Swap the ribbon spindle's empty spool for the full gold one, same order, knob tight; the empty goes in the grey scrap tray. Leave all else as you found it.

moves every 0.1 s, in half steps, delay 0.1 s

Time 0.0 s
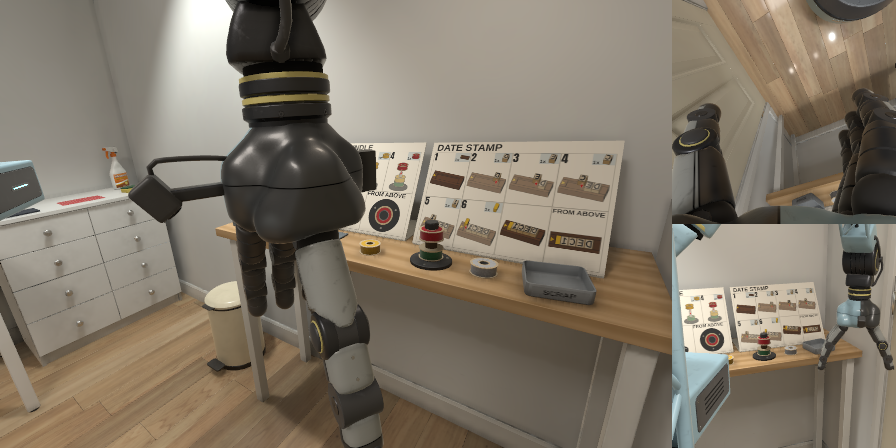C518 R489547305500600500460500592152t500408676i530590678m500590678r470590678e415389301

hold
B503500502
B512500507
B524500514
B536501521
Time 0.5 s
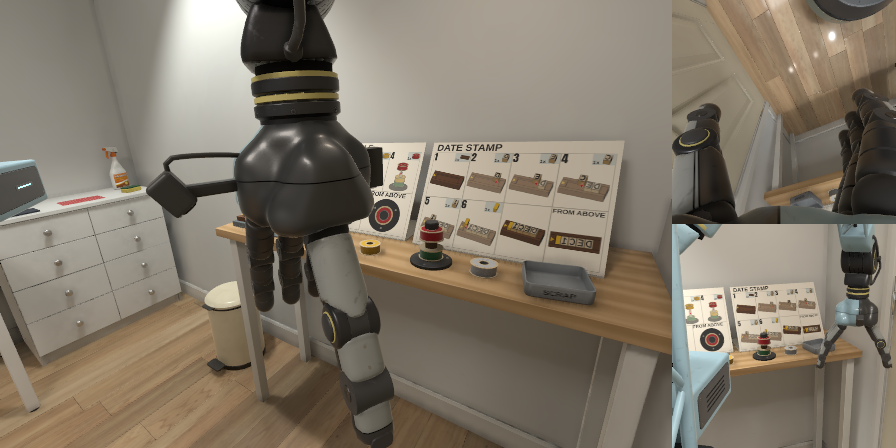C518 R493546309501600500459500591152t500408676i530590678m500590678r470590678e417388303

B545501527
R501500503 B553501530
B560502534
R501500503 B564502538
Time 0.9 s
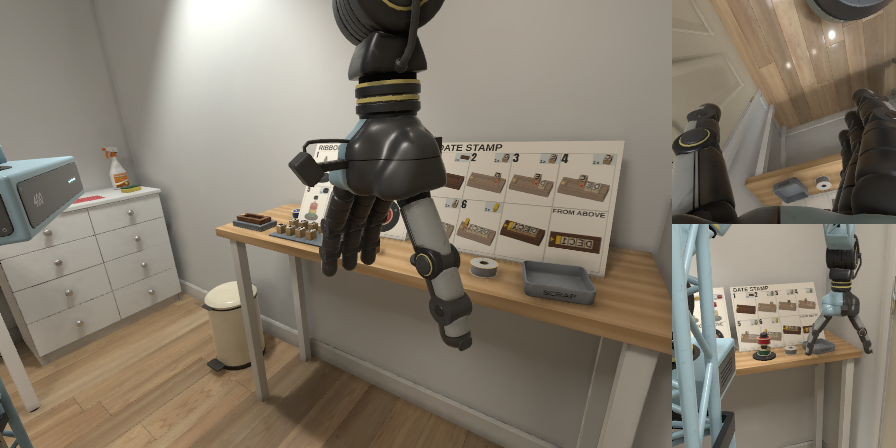C518 R513546331500600500451500587152t500408676i530590678m500590678r470590678e436388317

B565502537
B564502537
B561502535
B555502532
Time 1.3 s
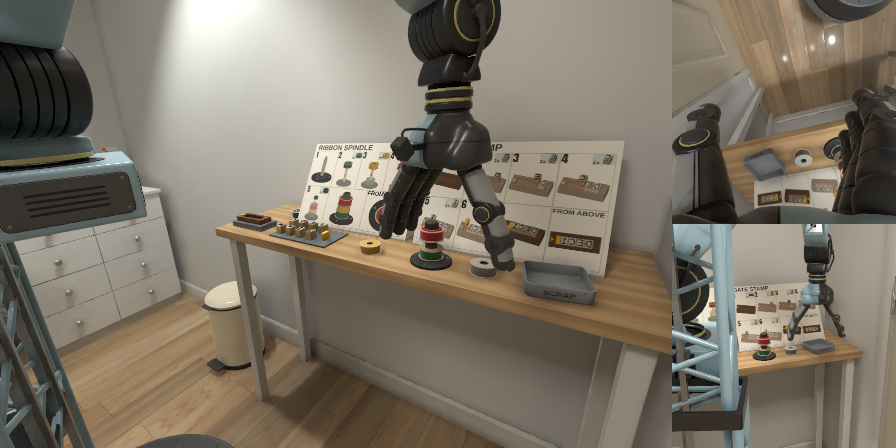C518 R537547365500600500442500581152t500408676i530590678m500590678r470590678e462388342

B547501527
B538501521
B527501515
R499500497 B514500508
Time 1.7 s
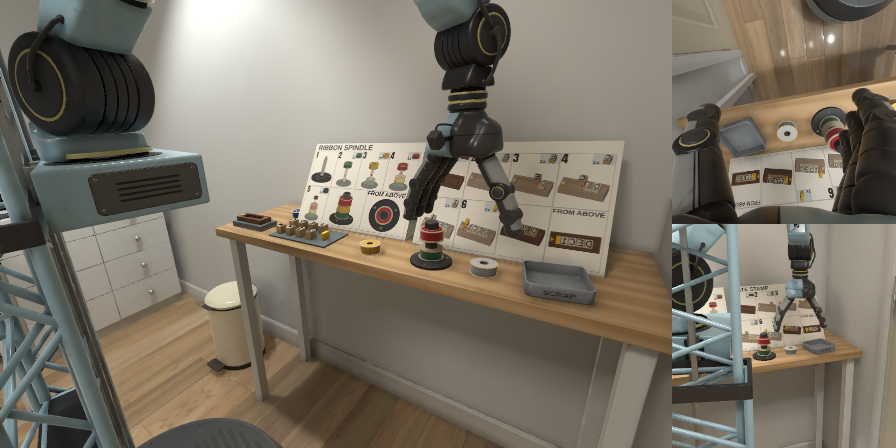C518 R552547389500600500435500576152t500408676i530590678m500590678r470590678e480388362

hold
R498498496
hold
hold
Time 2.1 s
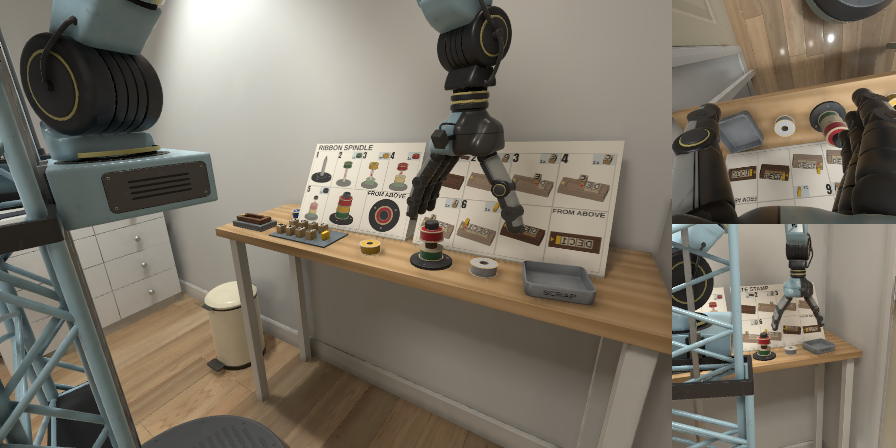C518 R553547390500600500435500576152t500408676i530590678m500590678r470590678e483389365

hold
hold
R500500519500508500500t500503500i500497500m500497500r500497500
R499500539500520500500t500507500i500493500m500493500r500493500
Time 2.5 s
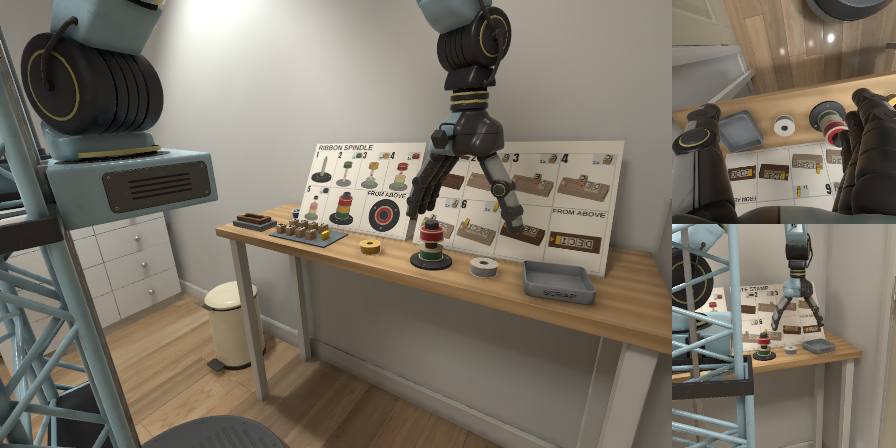C518 R553547391500600500436500577152t500408676i530590678m500590678r470590678e483389365

R499498566502532501500t500509500i500491500m500491500r500491500
R498498582502544501500t500510499i500490499m500490499r500490499
R498498596502550501500t500509499i500490499m500490499r500490499
R497498605502552501500t500508500i500490500m500490500r500490500
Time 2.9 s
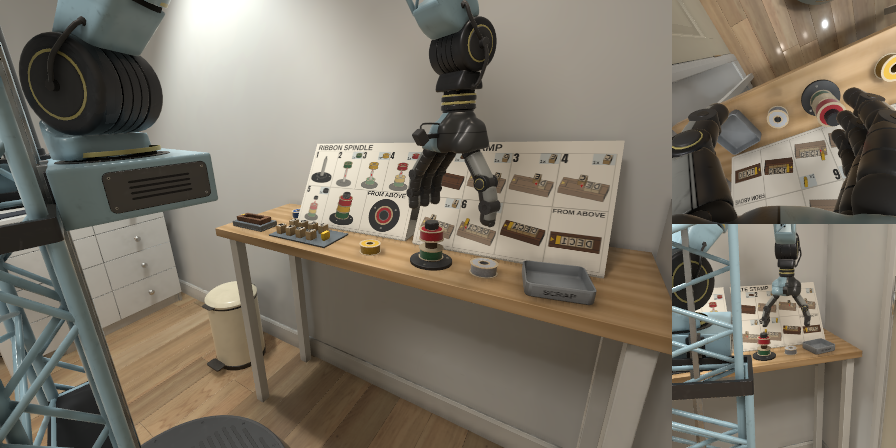C518 R553547406500600501459499591136t500419676i530578678m500578678r470578678e484388374

R496498599502550501500t500507500i500490500m500490500r500490500
R497500583503544499500t500507500i500489500m500489500r500489500
R498500560503532499500t500507500i500489500m500489500r500489500
R497500538503520499500t500508499i500489500m500489500r500489500
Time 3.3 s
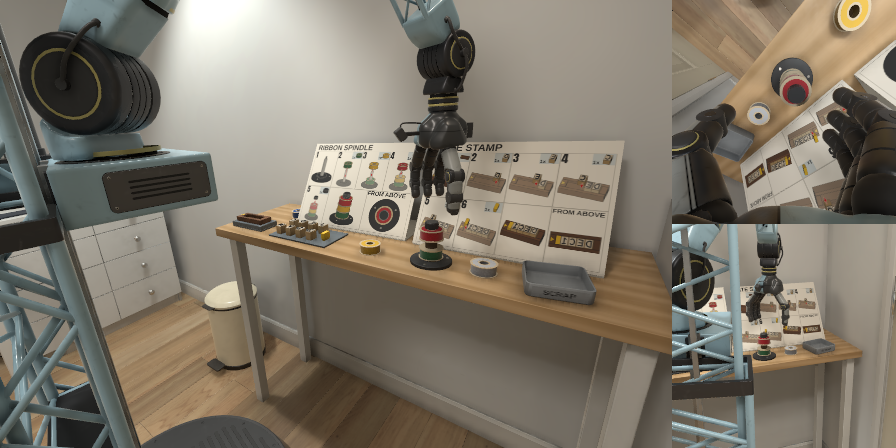C518 R552546426500600503493497600114t500428676i530565678m500565678r470565678e485389389

R498500518t500508499i500489500m500489500r500489500
R501498506502502501500t500509500i500489500m500489500r500489500
R500498500t500509500i500489500m500489500r500489500
Rt500510500i500489500m500489500r500489500
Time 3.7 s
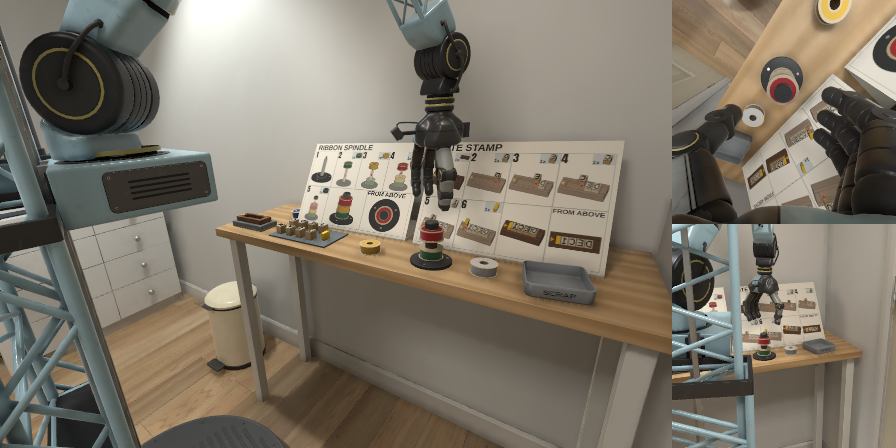C518 R552546429500600504500496600092t500437676i530551678m500551678r470551678e485389393

Rt500510500i500488500m500488500r500488500
R500500500t500510500i500488500m500488500r500488500
Rt500510500i500489500m500489500r500489500
Rt500511500i500495500m500495500r500495500
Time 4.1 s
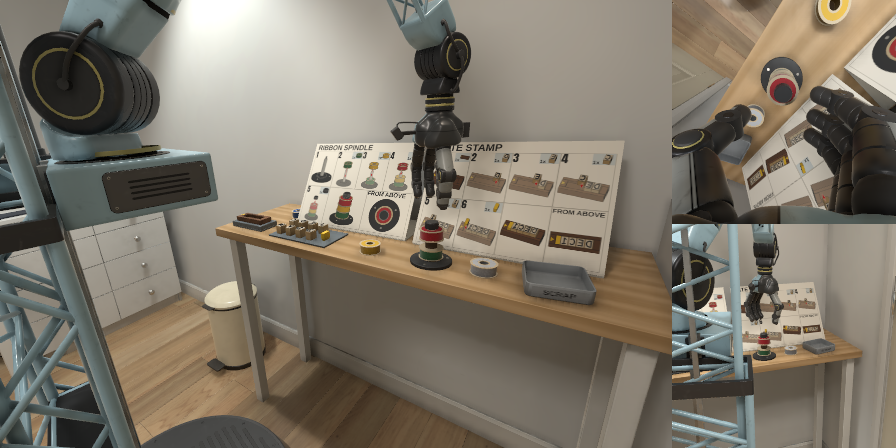C518 R552546429500600504500496600067t500448676i530537678m500537678r470537678e485389392

Rt500512500i500496500m500496500r500496500
Rt500512500
Rt500501500i500499500m500499500r500499500
Rt500505498i500496499m500496499r500496499
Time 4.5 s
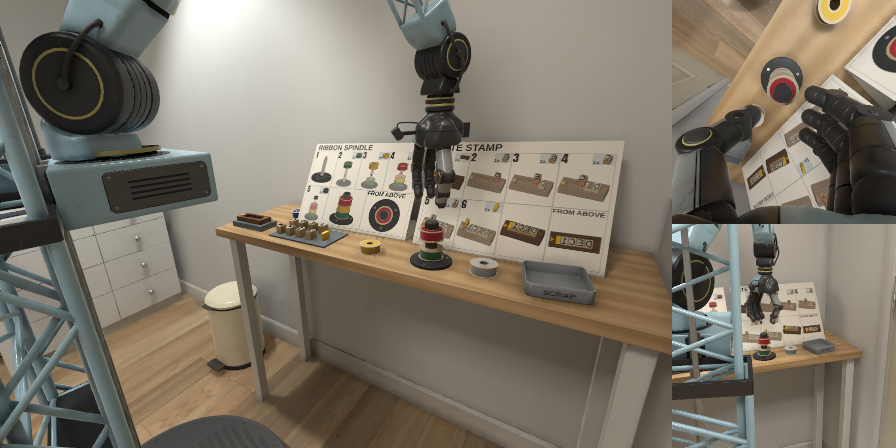C518 R552546429500600504500496600049t500460676i530532678m500532678r470532678e485389392

Rt500502500i500499500m500499500r500499500
Rt500505500
Rt500504501
R500500500500510500500t500503500i500499500m500499500r500499500
R500502500500538500500t500509498i500495499m500495499r500495499
R499506502500566500500t500501500i500501500m500501500r500501500
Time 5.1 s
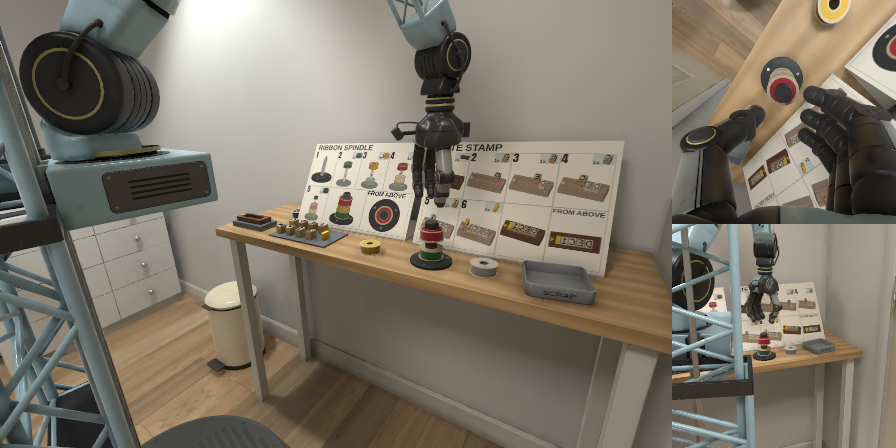C518 R552546429500600504503496600043t500465676i530531678m500531678r470531678e485389393

R497506501500588500500
R497506501498598499500
R499506502498600499500
R499506502500600500500
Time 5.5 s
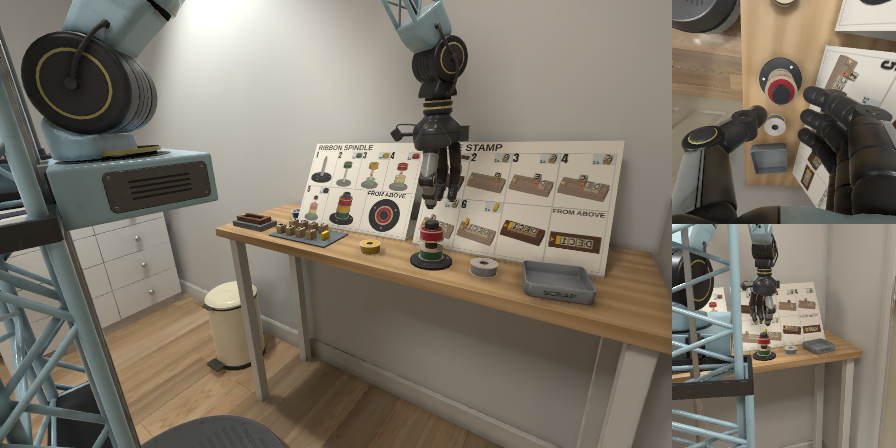C518 R552548429502600503560496580041t500467676i530531678m500531678r470531678e482388402

R500506500500600500500
R499506502500602500500
R498508503500602500500
R499508502500600500500
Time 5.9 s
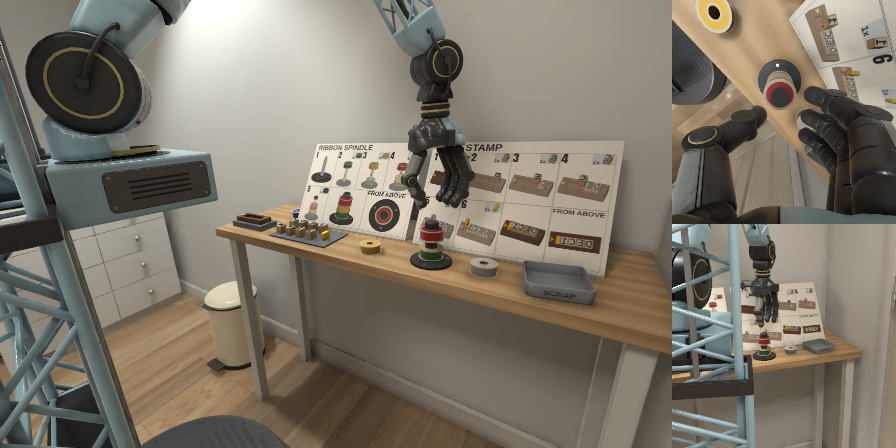C518 R552549429503600501599497516042t500466676i530532678m500532678r470532678e479389414

R500508500500600500500
R499508502500600500500
R498506503497600501500
R499506502497600501500
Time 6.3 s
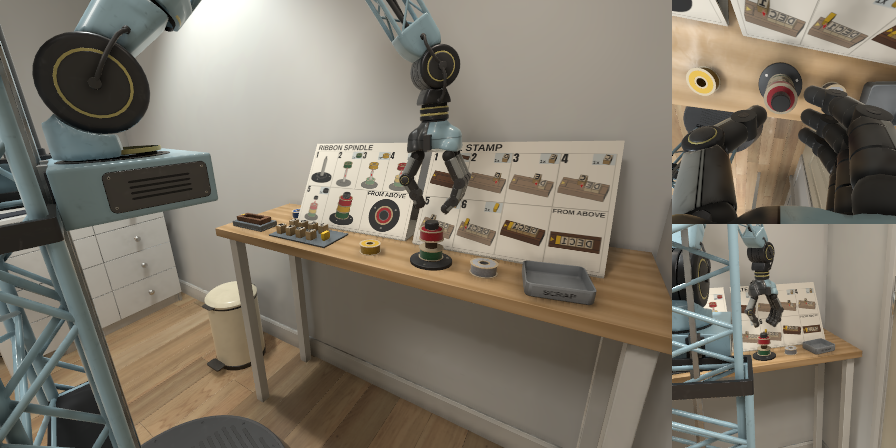C518 R551551430503600499582497443042t500466676i530532678m500532678r470532678e477391426

R501508503500600500500
R500508500500600500500
R500508500500600500500
R499508502500600500500
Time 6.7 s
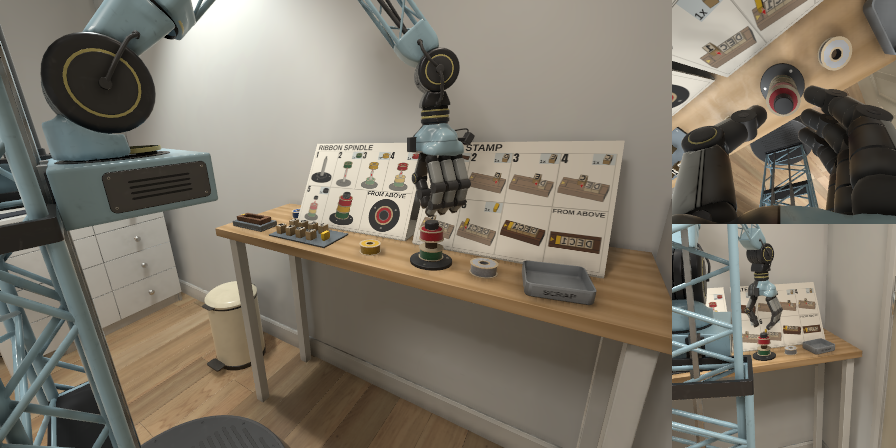C518 R551552430501600497520497402042t500466676i530532678m500532678r470532678e474396438

R499508502500600500500
R500508500499600502500
R500508500499600502500
R500508500500598500500
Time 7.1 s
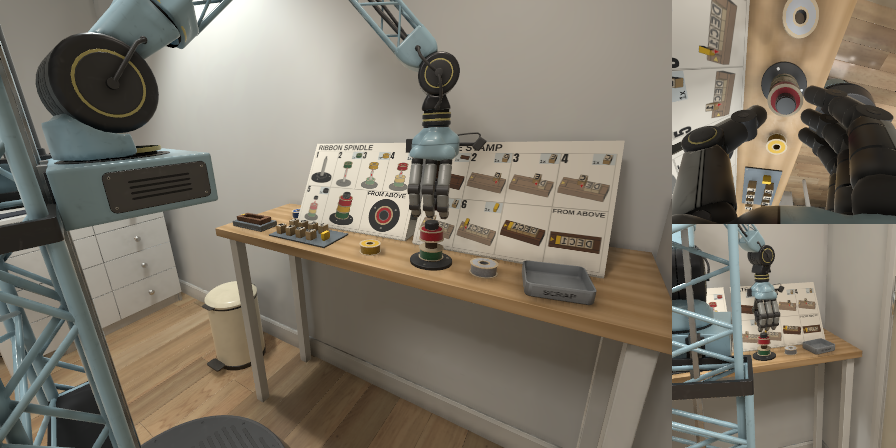C518 R551554430498600497446497416042t500466676i530532678m500532678r470532678e472402449

R500506500500592500500
R500504500500580500500
R500504500500560500500
R498502499500530500500
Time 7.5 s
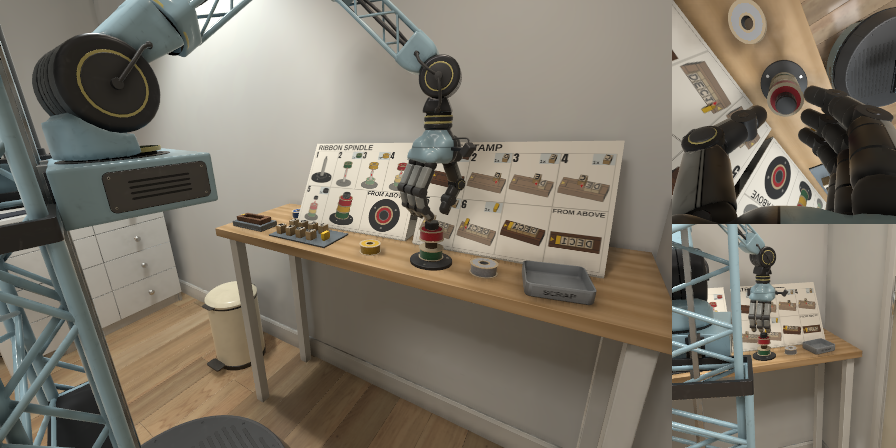C518 R551555430497600499405497469042t500466676i530532678m500532678r470532678e471409458

R498502499500508500500
hold
hold
R499510497
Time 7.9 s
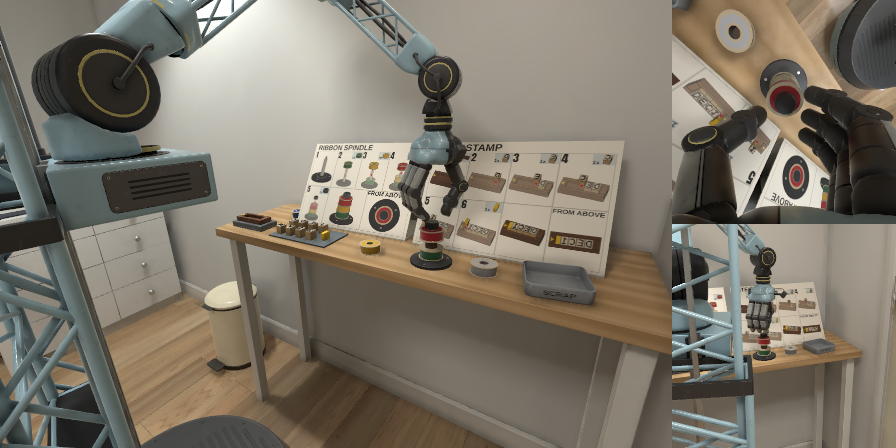C518 R551556430497600499402497483042t500466676i530532678m500532678r470532678e471410459

R499520494t500503499i500499500m500499500r500499500e510514506
R499522494t500501500
R499516497t500503500
R499514497t500508498i500496499m500496499r500496499
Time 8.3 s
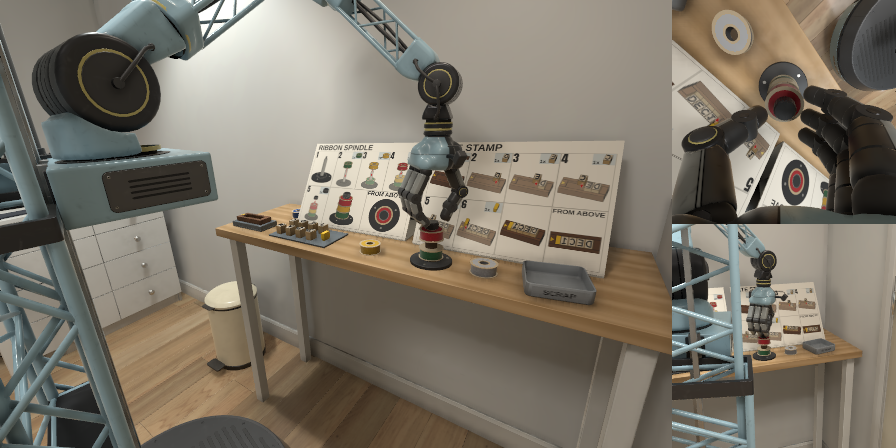C518 R551559429497600499402497482041t500467675i530531678m500531678r470531678e472412460

R501514498t500502500i500498500m500498500r500498500
R500510500t500504500i500495500m500495500r500495500
Rt500505501i500493501m500493501r500493501
Rt500509501i500490501m500490501r500490501
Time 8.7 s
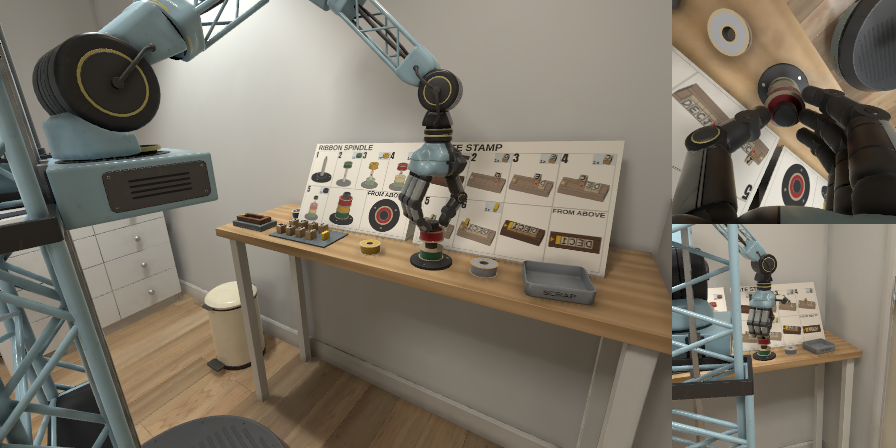C518 R551562429497600499402497482034t500471675i530528678m500528678r470528678e474413460

Rt500502500i500499500m500499500r500499500
Rt500508496i500499498m500496497r500499498
Rt500515493i500497497m500492496r500497497
R500500500500494500500t500516493i500495497r500495497
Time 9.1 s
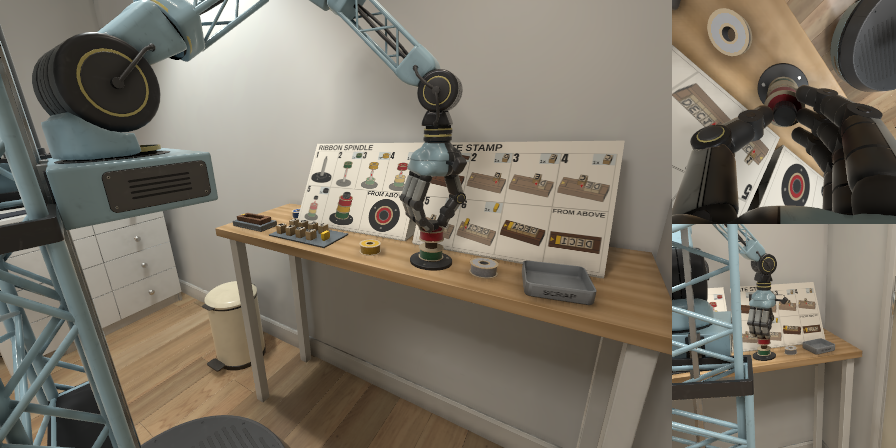C518 R551562429497600499402497482028t500475676i530522678m500526678r470522678e474413460

R497498501500460500500t500516494i500493498m500488497r500493498
R497498501500424500500
R497498501500404500500i500497500r500497500
R494498501500400500500m500486496
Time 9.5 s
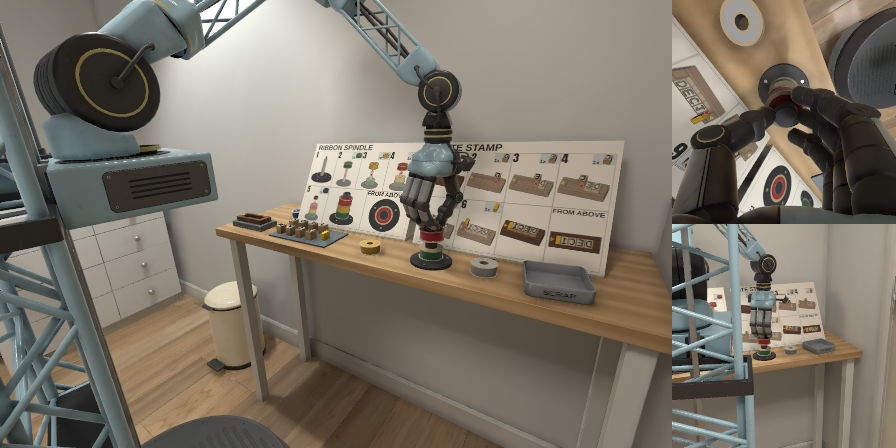C518 R551562429497600499411497455026t500477674i530516675m500526678r470516675e475411457

R496498500500398500500t500515495i500499500m500485496r500499500
R496498500500398500500
R494498498500398500500i500499500r500499500
R495498497501398498500t500516494i500499500m500484496r500499500
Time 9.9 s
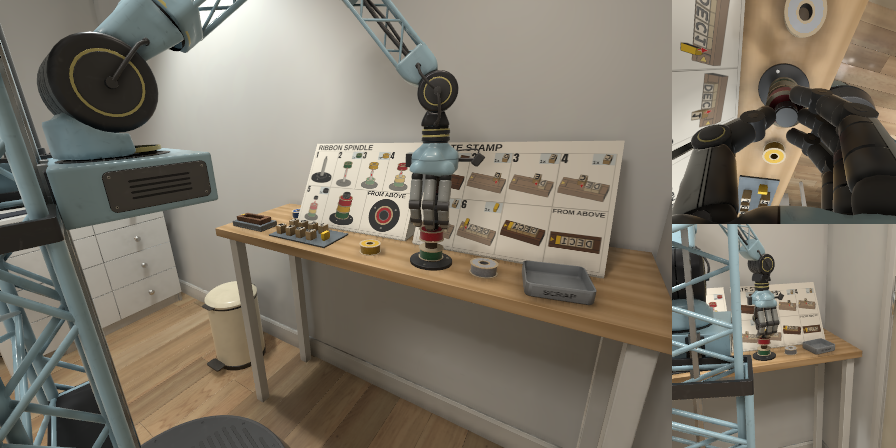C518 R551562430498600496466496406025t500478675i530514675m500527678r470515675e477405449

R497498498501398498500i500499500r500499500
R498498496500398500500
R498498496500396500500
R499498494500394500500
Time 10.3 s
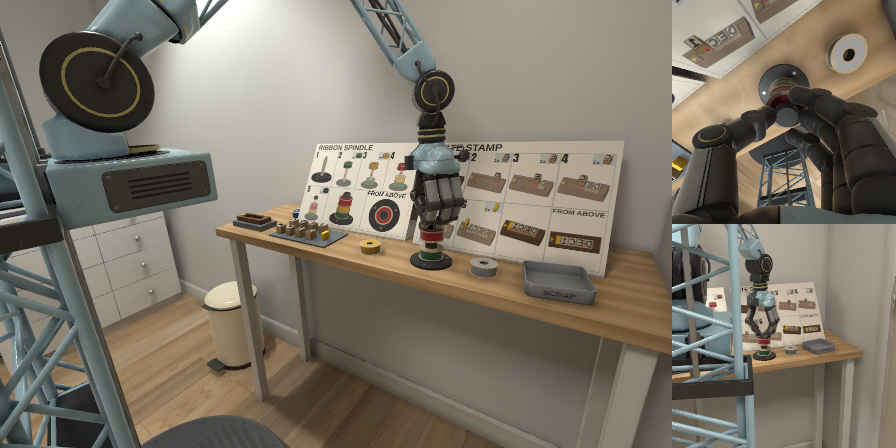C518 R550562430501600496531496405025t500479675i530514675m500527679r470514675e480400438

R499498494500394500500
R500498496502394501500
R502498494502392501500
R503498495502392501500i500499500m500482494r500499500
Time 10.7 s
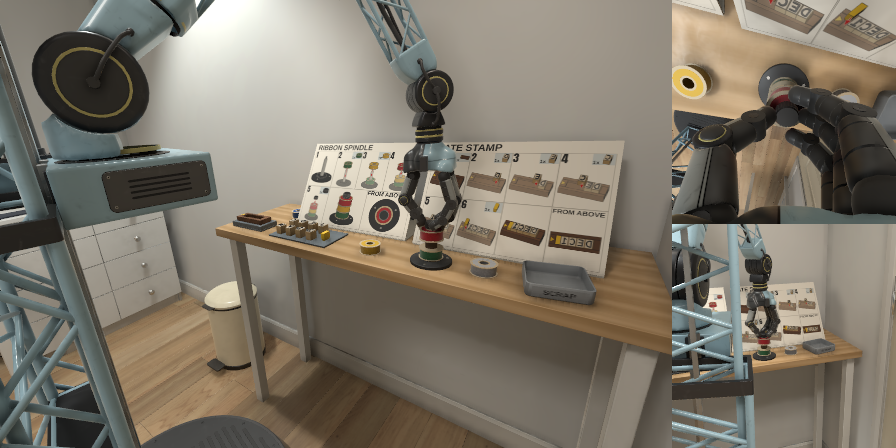C518 R549562430503600498593496465025t500479675i530513675m500527679r470513675e483396425

R503498495500390500500
R505498496500388500500
R504498498502388501500
R506498499502390501500
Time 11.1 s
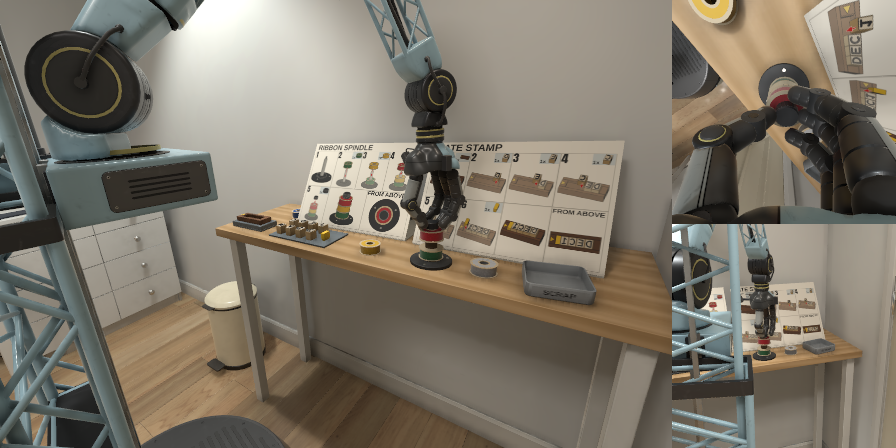C518 R550562429504600501589497545025t500479675i530513675m500527679r470513675e488395411

R506498499502388501500
R504498500500388500500
R504500500500388500500
R503500502500390500500
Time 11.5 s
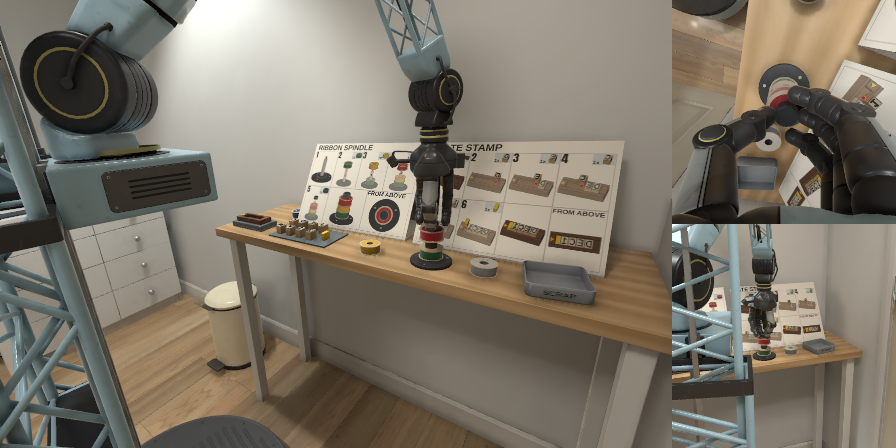C518 R550562429501600503527497596025t500479675i530512675m500527679r470512675e493396397

R502498504502392501500
R502500504501394503500
R502500504500394500500
R500500504500394500500
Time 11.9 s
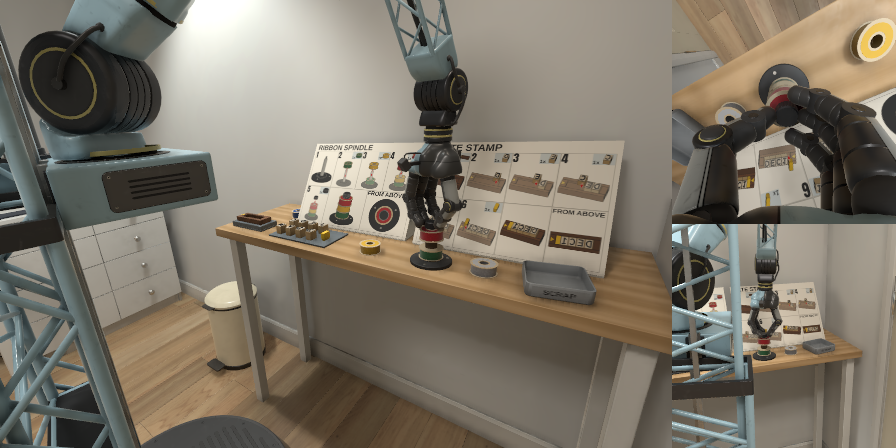C518 R551562429498600503449496586025t500478675i530512675m500527678r470512675e497400384

R500500504500394500500
R500500504500396500500
R497500505500398500500
R495500504499398502500t500509497m500489497
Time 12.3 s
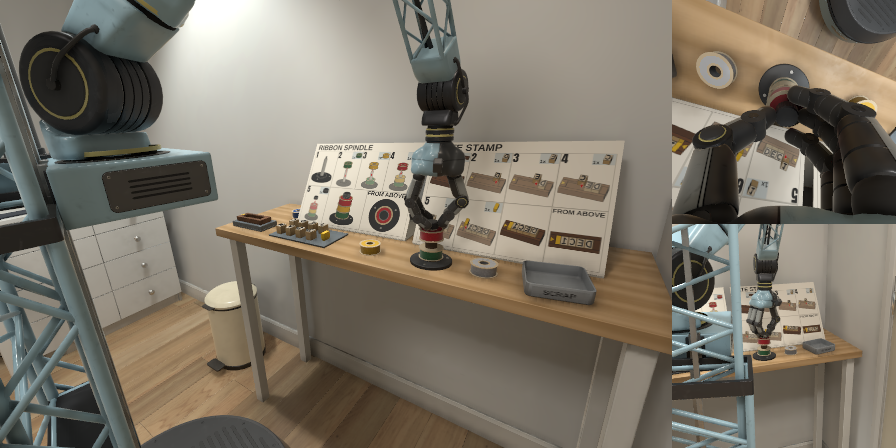C518 R552561430497600501403497524025t500478675i530512675m500527678r470512675e501405374

R496500502499398502500t500502500m500498500
R496500502502408501500t500499500i500501500m500501500r500501500
R497500501502446501500
R497502501500482500500t500500499i500502500m500501499r500502500
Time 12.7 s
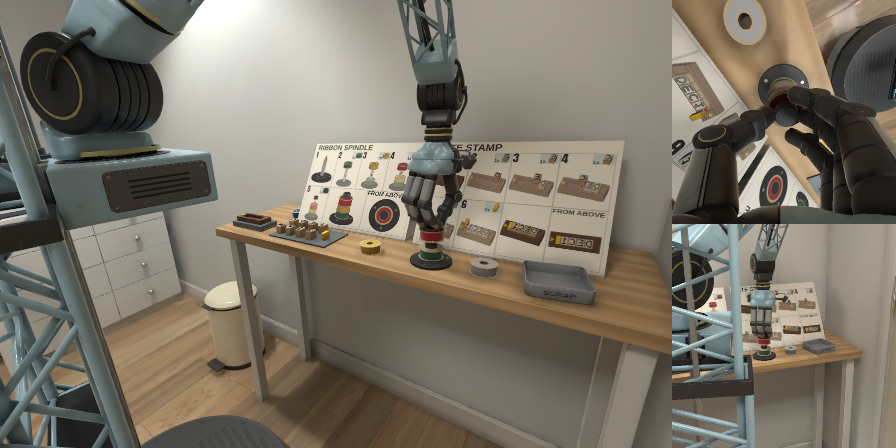C518 R551561430497600498412497452028t500477676i530513675m500528679r470513675e505410366

Rt500500499i500502500m500501500r500502500
Rt500497499i500505500m500504500r500505500
Rt500493500i500511502m500505500r500511502
Rt500491501i500512503m500503500r500512503
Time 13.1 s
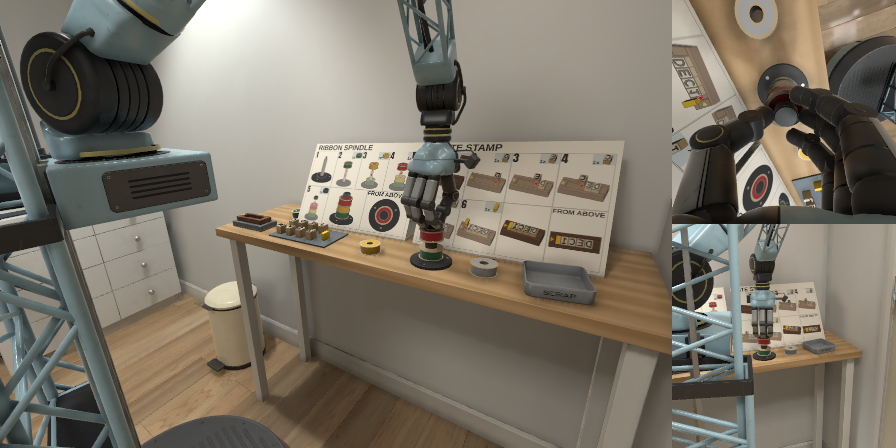C518 R551561430497600498416497445031t500475675i530515675m500529678r470515675e505411365

Rt500494501i500510503m500500499r500510503
R500500500500512500500t500498501m500498500
R500500500500550500500i500503501m500498500r500503501e494490510
R498498499500586500500i500502500m500498500r500502500
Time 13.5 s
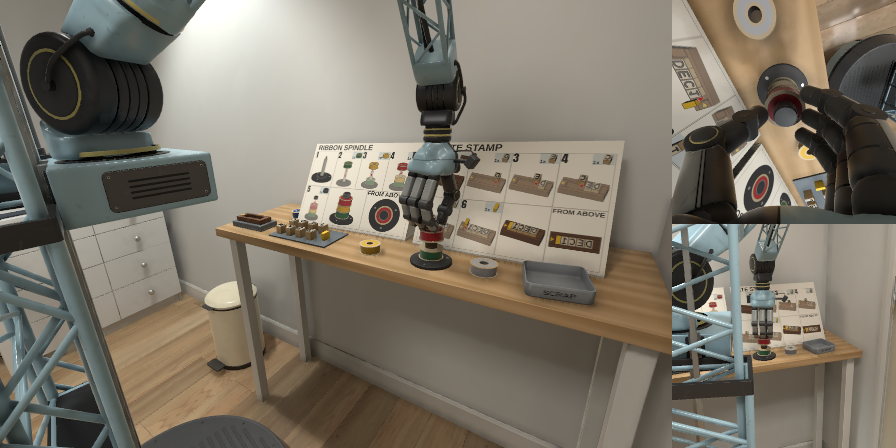C518 R551562430497600498414497449040t500468676i530527678m500531678r470527678e505411366

R498498499500598500500
R499498497500600500500
R499500497500600500500
R499500497498600499500
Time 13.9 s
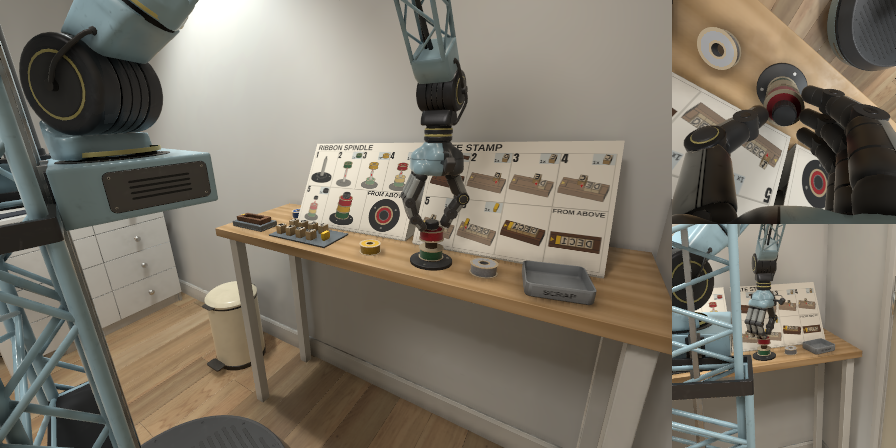C518 R551562430496600501401496515039t500468676i530529678m500530678r470529678e502406372

R498500499498600499500
R500498500500602500500
R499498497500604500500
R499498497500604500500
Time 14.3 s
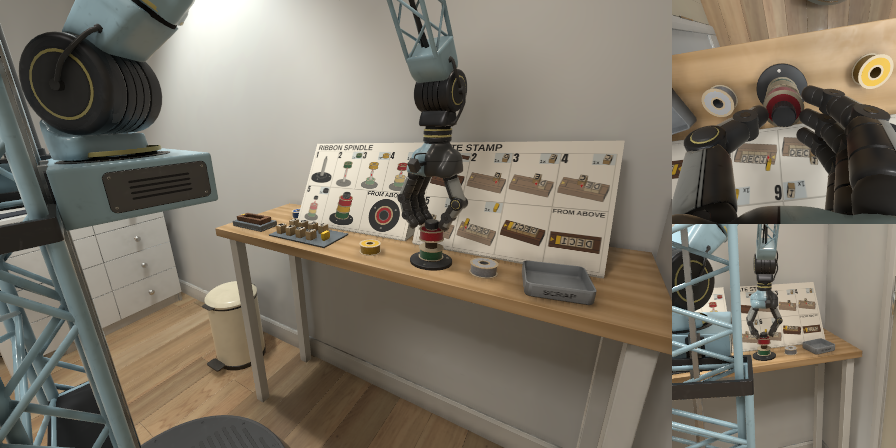C518 R551562430498600503440496580038t500468676i530529678m500530678r470529678e498401383

R497500501500606500500
R497500501498608499500
R499500502498608499500
R499498502500608500500
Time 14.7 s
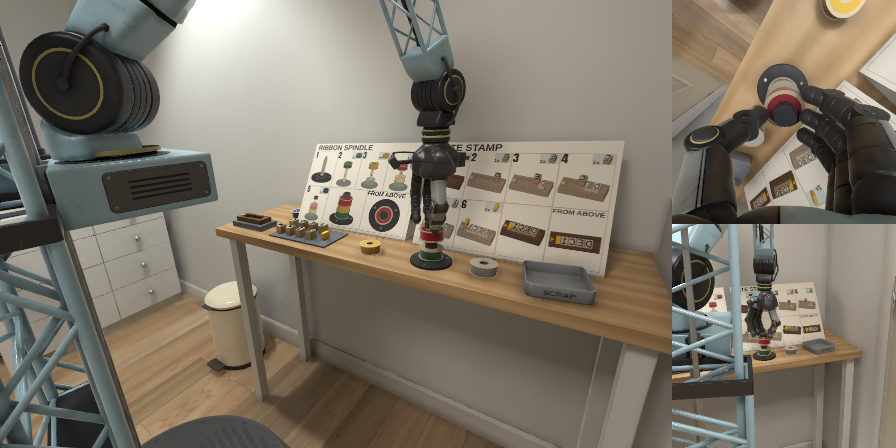C518 R550562429500600504506496600038t500468676i530529678m500530678r470529678e493397394

R500498500500610500500
R498500499500610500500
R499500502500610500500
R499500502498608499500
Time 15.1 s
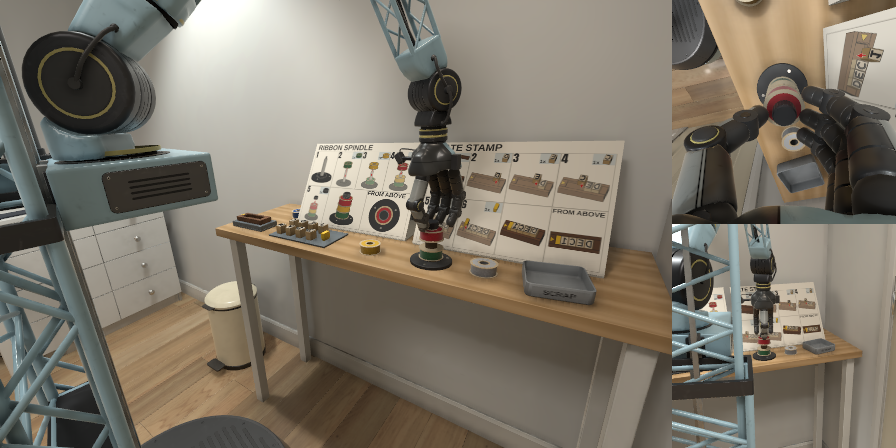C518 R550562429503600502584496554038t500468676i530529678m500530678r470529678e489395407

R499500502498608499500
R499500502500610500500
R500500500500608500500
R500500500499606502500
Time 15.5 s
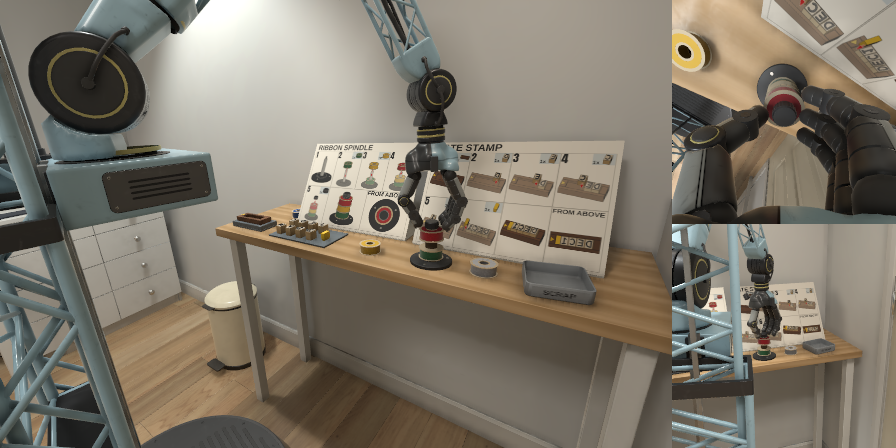C518 R550562430504600500596496474038t500468676i530529678m500530678r470529678e484396422

R501500503499604502500
R501500503500604500500
R502500501498604499500
R500500500498604499500
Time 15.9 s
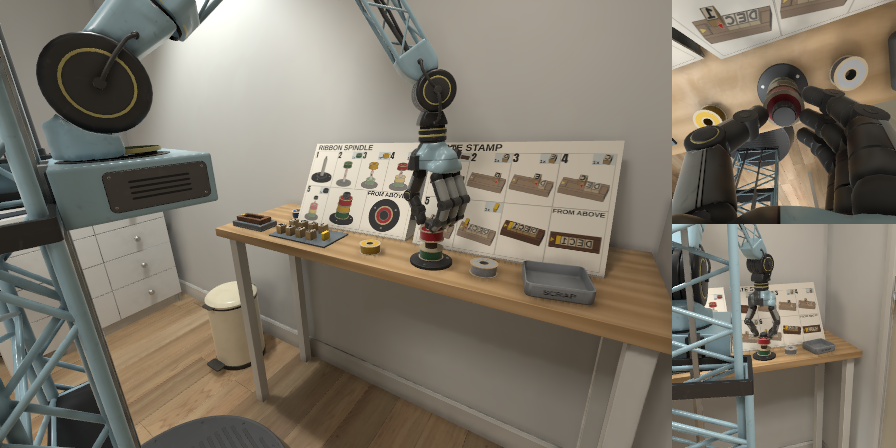C518 R550562429501600498548497412038t500468676i530529678m500530678r470529678e480399435

R500502500500604500500
R501500498500602500500
R501500498499600502500
R502500501500598500500
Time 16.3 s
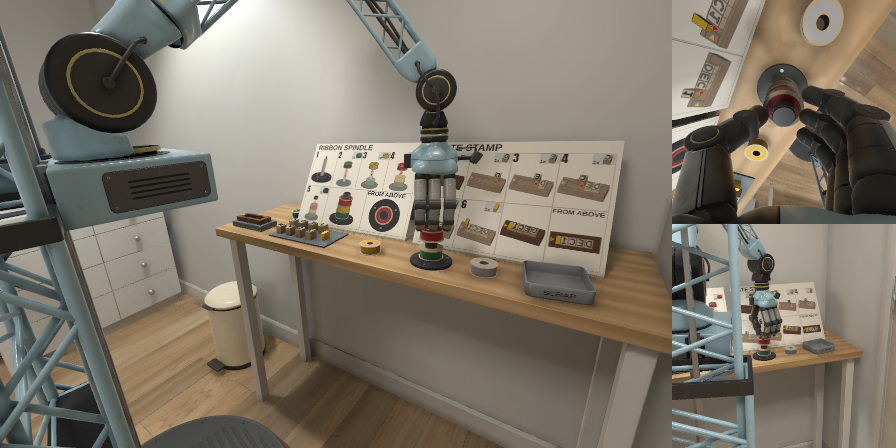C518 R550562429499600497472497404038t500468676i530529678m500530678r470529678e477404447

R501502498500598500500t500501500
R501500498500598500500t500505500i500496500m500496500r500496500
R500500500500596500500t500508500i500493500m500492500r500492500
R500500500500576500500t500505500i500490500m500490500r500490500
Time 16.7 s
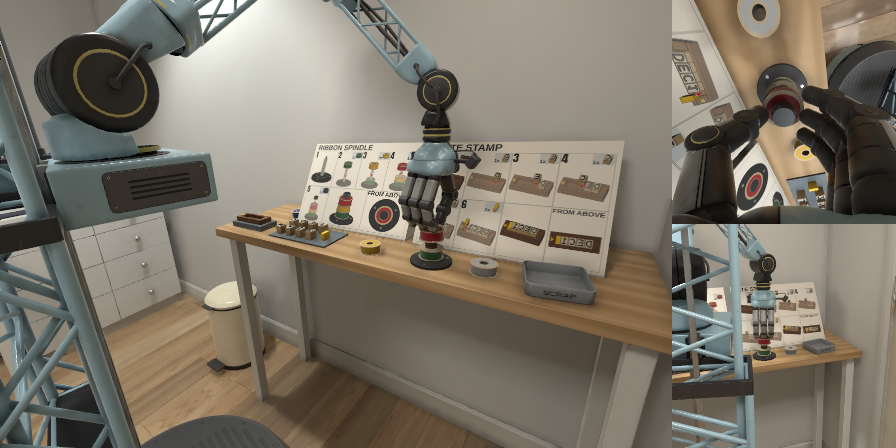C518 R550562429497600498414497449036t500470676i530529678m500529678r470529678e474410456

R501500498500540500500t500505500i500495500m500495500r500495500
Rt500500499i500495500m500501500r500496500
Rt500505498i500500499m500497498r500500499
Rt500509497i500499499m500493498r500498499
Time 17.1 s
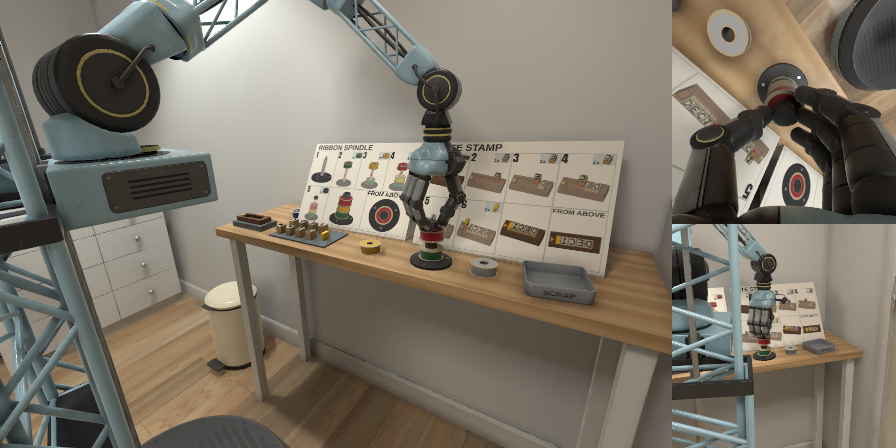C518 R550562429497600499401497483029t500473676i530520678m500526679r470520678e473413460

R498500499500480500500t500512497i500498499m500491498r500497499
R498500499500444500500r500497499
R497500501500414500500t500510497i500497499
R497500501500402500500
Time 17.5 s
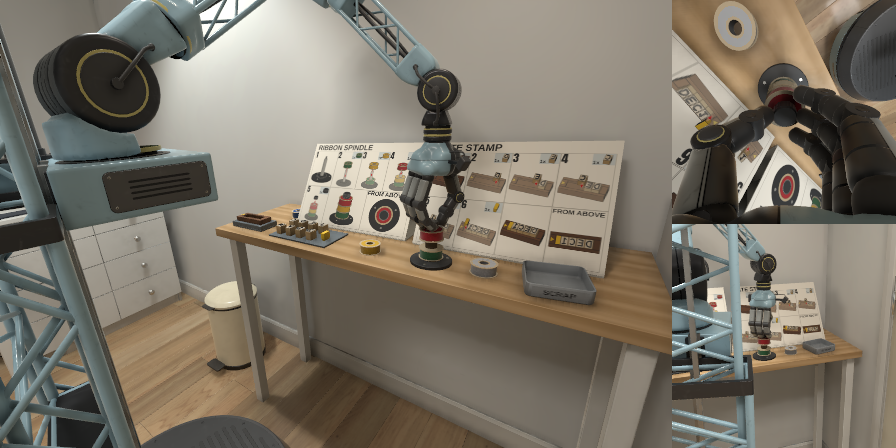C518 R551562429497600499407497465027t500475676i530519677m500525679r470518677e474412458

R497500501500400500500
R497498501500398500500m500491497
R497500501500398500500t500510497m500490497r500499500
R498500499500400500500
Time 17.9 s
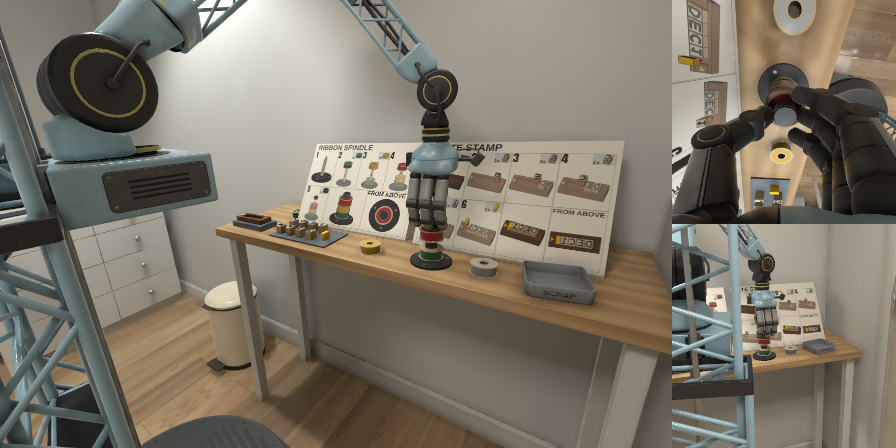C518 R550562430498600497456497410027t500476676i530517676m500526679r470517676e476406449

R497498498500400500500
R497498498501398498500
R498500499501396498500
R499500497500396500500
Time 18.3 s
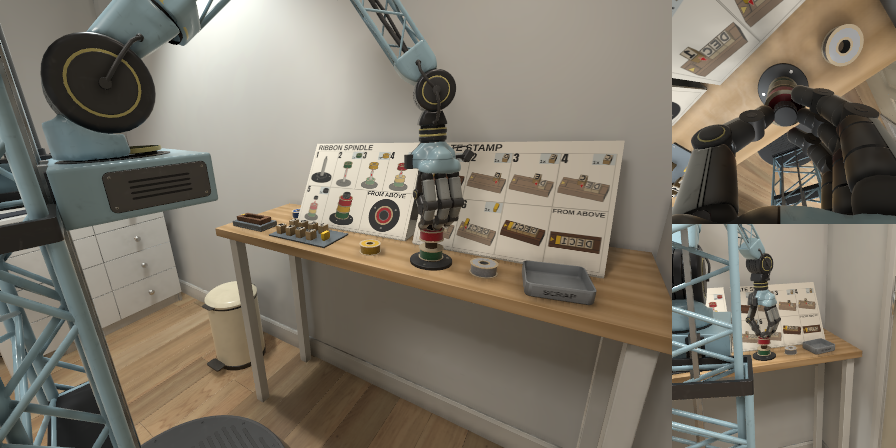C518 R550562430501600497530496405026t500476676i530517676m500526679r470516676e479400439

R499500497500396500500
R499498497500396500500
R500498496500396500500
R500500496500394500500
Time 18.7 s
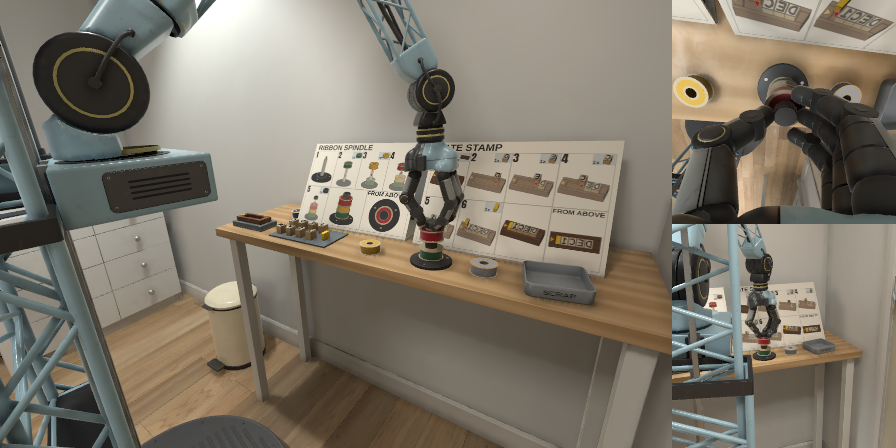C518 R550561430503600498589496454026t500476676i530517676m500526679r470516676e483396426

R500500496502392501500
R502500497502390501500
R502498497500390500500
R501498498500390500500
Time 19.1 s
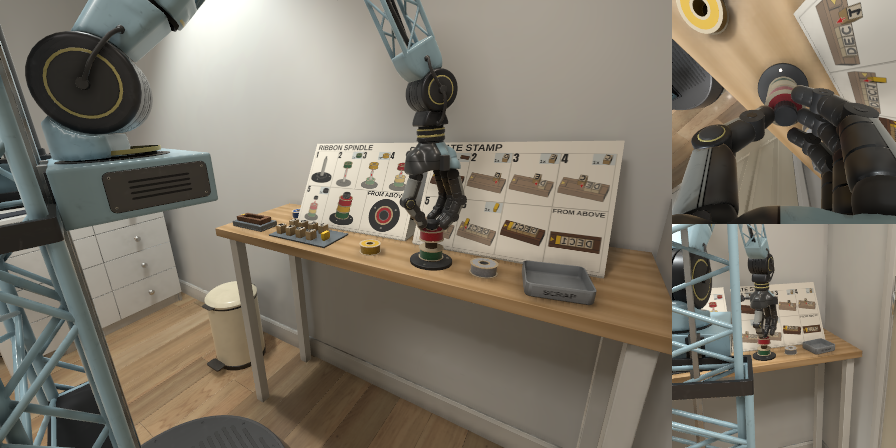C518 R550561429503600501594496534026t500476676i530517676m500526679r470516676e487395412

R503500499502390501500
R503500499502390501500
R503500499500392500500
R503500499500392500500
